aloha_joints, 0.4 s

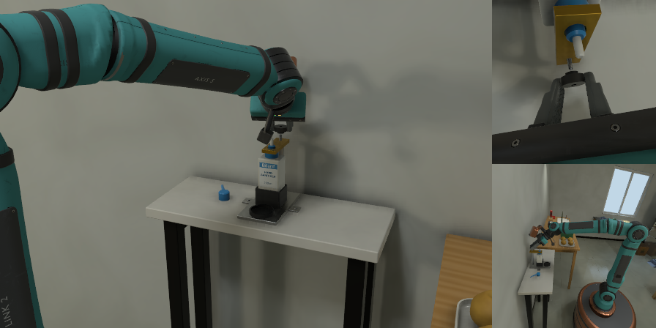R joints 27 -5 110 44 39 -61, 705 -222 174, 76 10 -64, -13 99 0, 28. Camera -397 -452 506, 90 25 -35, 27 -96 -1
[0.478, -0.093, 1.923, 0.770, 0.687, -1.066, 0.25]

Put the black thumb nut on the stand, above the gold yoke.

[0.477, -0.089, 1.943, 0.789, 0.671, -1.091, 0.20]
